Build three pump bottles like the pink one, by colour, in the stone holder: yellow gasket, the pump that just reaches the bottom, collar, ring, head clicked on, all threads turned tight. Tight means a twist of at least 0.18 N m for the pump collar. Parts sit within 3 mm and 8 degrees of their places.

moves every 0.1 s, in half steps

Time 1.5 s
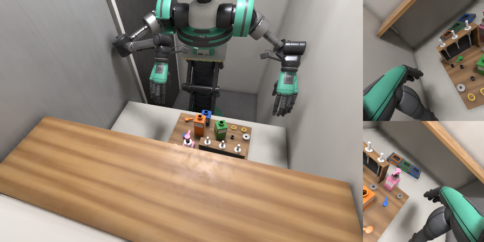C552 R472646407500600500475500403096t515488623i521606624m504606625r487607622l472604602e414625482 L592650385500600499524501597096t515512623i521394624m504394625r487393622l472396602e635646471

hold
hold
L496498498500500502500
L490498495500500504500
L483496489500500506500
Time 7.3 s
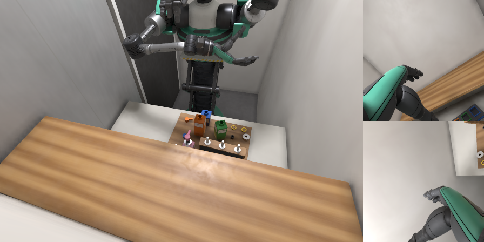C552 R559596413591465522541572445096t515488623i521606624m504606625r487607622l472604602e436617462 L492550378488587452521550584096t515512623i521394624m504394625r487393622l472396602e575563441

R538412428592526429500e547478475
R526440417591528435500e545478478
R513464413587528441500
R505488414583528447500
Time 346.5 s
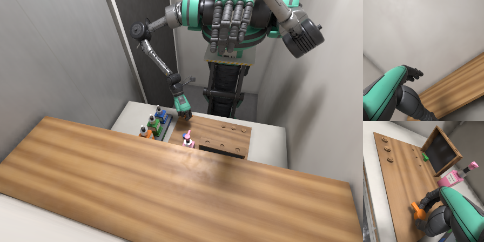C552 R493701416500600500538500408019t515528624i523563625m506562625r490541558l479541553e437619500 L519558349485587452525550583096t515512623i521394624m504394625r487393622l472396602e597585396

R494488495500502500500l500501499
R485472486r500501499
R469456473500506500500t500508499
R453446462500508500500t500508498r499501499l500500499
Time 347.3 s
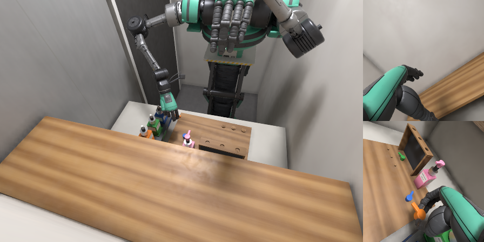C552 R476682401500600500528500404019t515529624i524563625m506562625r490543556l478542551e435611499 L519558349485587452525550583096t515512623i521394624m504394625r487393622l472396602e597585396

R437440449501512502500
R437438449500512500500
R439438448500510500500
R436440447500510500500
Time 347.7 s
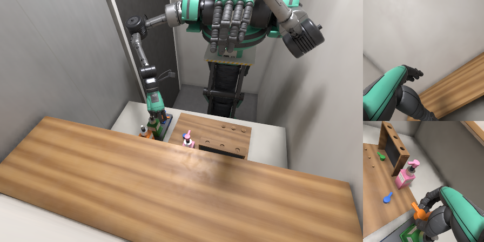C552 R463670391500600501520501402019t515528624i524563625m506562625r490543556l478542551e435610495 L519558349485587452525550583096t515512623i521394624m504394625r487393622l472396602e597585396

R436440447501512502500
R436440447498512501500
R440442450498512501500
R443448454500510500500
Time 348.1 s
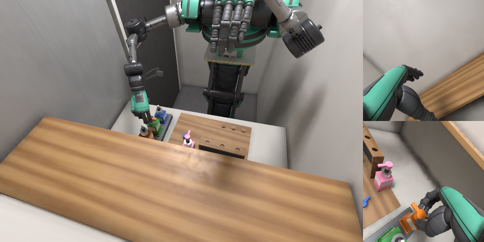C552 R451659381500600501513501401019t515528624i524563625m506562625r490543556l478542551e436609488 L519558349485587452525550583096t515512623i521394624m504394625r487393622l472396602e597585396

R452460460501508502500
R460480467501508502500
R472494478
hold
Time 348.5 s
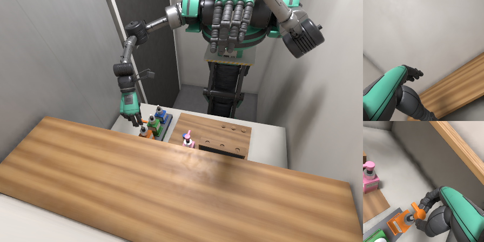C552 R442654374500600502508502400019t515528624i524563625m506562625r490543556l478542551e437609481 L519558349485587452525550583096t515512623i521394624m504394625r487393622l472396602e597585396

hold
hold
hold
R500510500
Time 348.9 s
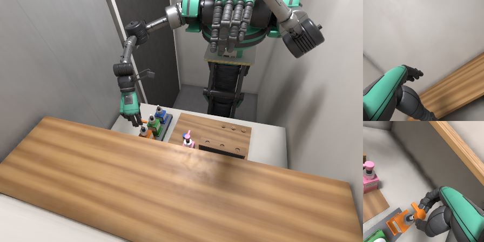C552 R442654374500600501508501400019t515528624i524563625m506562625r490543556l478542551e437609481 L519558349485587452525550583096t515512623i521394624m504394625r487393622l472396602e597585396

R500520500500502500500
R501522502m500495498
R501518502e498496501
R501516502e498498501
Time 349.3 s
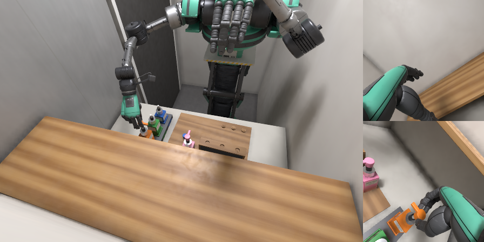C552 R442658374499600501507501400019t515528624i524562625m506562625r490543556l478542551e437610482 L519558349485587452525550583096t515512623i521394624m504394625r487393622l472396602e597585396

R500516500
hold
hold
hold
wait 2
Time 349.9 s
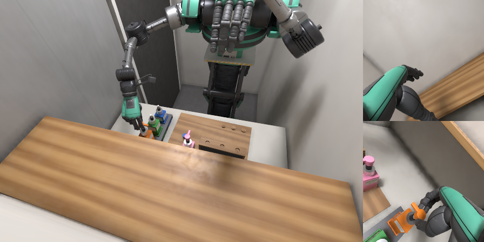C552 R442660374499600501507501400019t515528624i524562625m506562625r490543556l478542551e437610482 L519558349485587452525550583096t515512623i521394624m504394625r487393622l472396602e597585396

R500508500
R500514500t502516496i498493498m500491497r500500501l501500501
R500518500t503527491i498487496m500486494
R501522502t504532487i497485494m499484492
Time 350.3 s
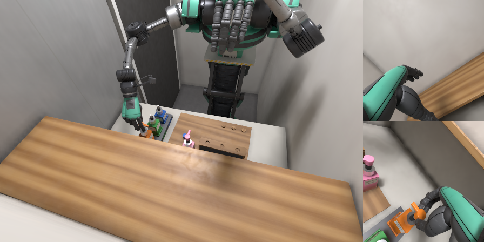C552 R443661374499600501507501400017t515529624i524561625m507561625r490543557l479542552e437611481 L519558349485587452525550583096t515512623i521394624m504394625r487393622l472396602e597585396

R500526503t503533487r500500499
R500530503i497485495l500500499
R498534501502500499500m500485494
R498538501
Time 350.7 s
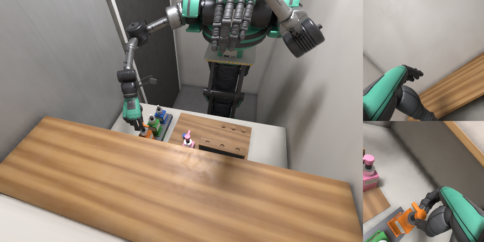C552 R443662374499600500507500400017t515529624i523561625m505560623r490543556l478542551e437611482 L520558350485586452525550583096t515512623i521394624m504394625r487393622l472396602e597585396

hold
hold
hold
hold
hold
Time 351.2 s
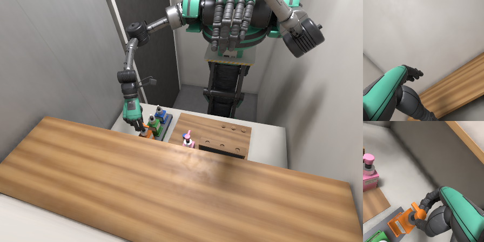C552 R443663374500600499507499400017t515529624i523561625m507560624r490543556l478542551e437612482 L520558350485586452525550583096t515512623i521394624m504394625r487393622l472396602e597586396

R498516501
R498506501t502526491i499489496m499489496
R498504501t501509498i500496499m500496499
Rt500499500i499500500m500500499
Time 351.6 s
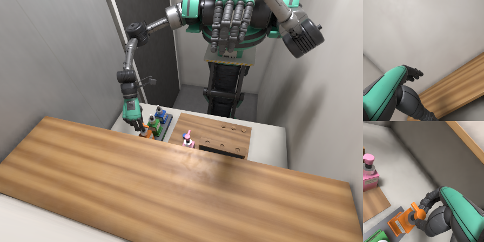C552 R442662374500600501507501400017t515529624i523561625m506560624r490543556l478542551e437611482 L519558349485587452525550583096t515512623i521394624m504394625r487393622l472396602e597586396

Rt500499500i499501500m500501500
Rt500499500i499502500m500502500
Rt500498500i500502500m500502500
Rt500495500i500506500m500507500r500499501l500499501
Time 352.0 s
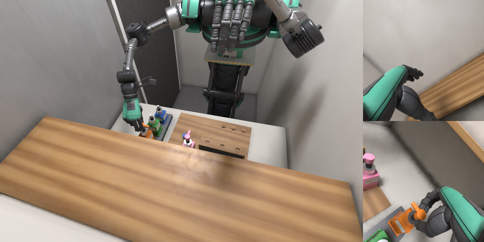C552 R442663374500600501507501400022t516526625i522564625m506562624r490543556l478542551e437611482 L519558349485587452525550583096t515512623i521394624m504394625r487393622l472396602e597585396

Rt499494500i501508500m500510501r500498504l501498503
Rt500497500i501506500m500508501l500498505
Rr500499507l500499503
R503494500t500502500m499500500l500500502
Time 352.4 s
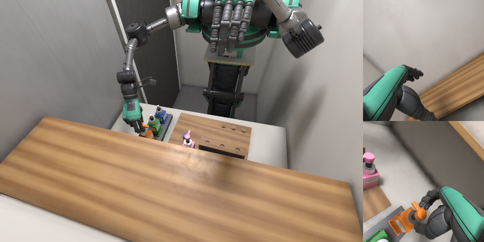C552 R442663374500600501507501400035t515521625i523571625m506572625r490541561l478539555e437612482 L519558349485587452525550583096t515512623i521394624m504394625r487393622l472396602e597585396

R503472500m500499500r500500504l501500502
R508452501500504500500r500500502
R533448508500514500500r500500502l500500502
R564460518500524500500l500500502
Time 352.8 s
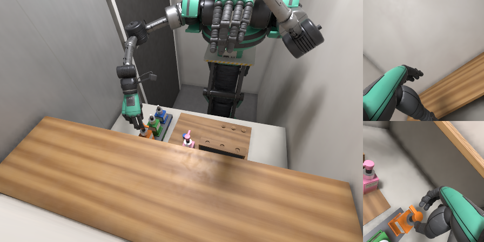C552 R445656375500600501503501400033t515523625i523571625m506571625r490540565l479539557e437609483 L519558349485587452525550583096t515512623i521394624m504394625r487393622l472396602e597585396

R585476523500532500500
R593492525500536500500l500500502
R593500525500538500500
R588504524500538500500e509506474
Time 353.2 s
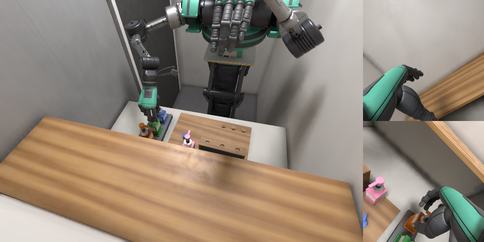C552 R463653380500600500479500402033t515523625i523571625m506571625r490541566l478539559e437610483 L519558349485587452525550583096t515512623i521394624m504394625r487393622l472396602e597585396

R578516521500540500500
R570532516500538500500
R555562515502538499500
R540582511502538499500
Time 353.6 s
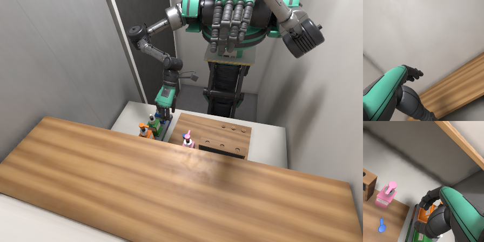C552 R478659384500600500453500412033t515523625i523571625m506571625r490541566l478539560e440614476 L519558349485587452525550583096t515512623i521394624m504394625r487393622l472396602e597585396

R533596508500538500500
R530598508500538500500e532548465
R531598510500538500500e536548465
R531596510500538500500e543552467
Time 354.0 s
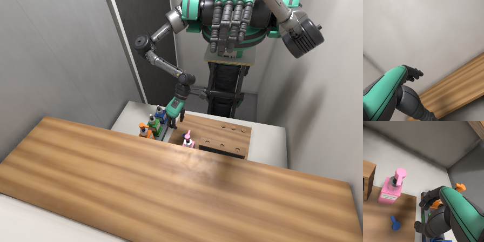C552 R484680385500600500431500428033t515523625i523571625m506571625r490541566l478539560e446624469 L519558349486587452525550583096t515512623i521394624m504394625r487393622l472396602e597586396

R530594508498536501500e545552470
R527588508498532501500
R519572506500522500500
R510552503500512500500
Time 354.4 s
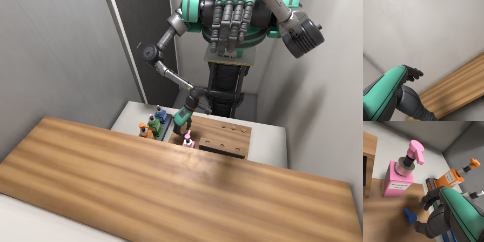C552 R490697387500600500417500445033t515523625i523571625m506571625r490541566l478539560e455634464 L519558349485587452525550583096t515512623i521394624m504394625r487393622l472396602e597585396

R501528502
R501510502
hold
hold
